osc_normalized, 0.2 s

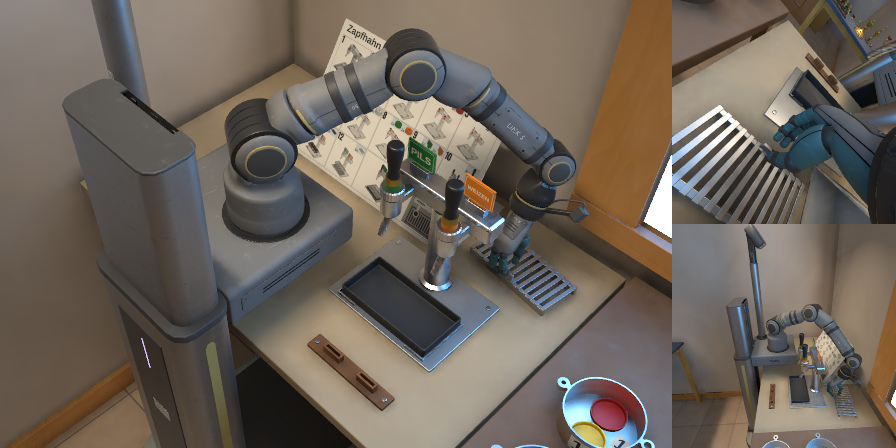R 362 -312 56, 20 -2 -98, -97 12 -20, 16, tips 13 25 104, 20 53 106, 5 54 105. Base. Camera -542 -775 1198, 48 48 -73, 72 -70 1

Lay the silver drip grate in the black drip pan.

[-0.001, 0.000, -0.095, 0.000, -0.001, -0.014, 0.60, 0.000, 0.000, 0.000, 0.000, 0.000, 0.000, 0.000, 0.000, 0.000, 0.000, 0.000, 0.000]
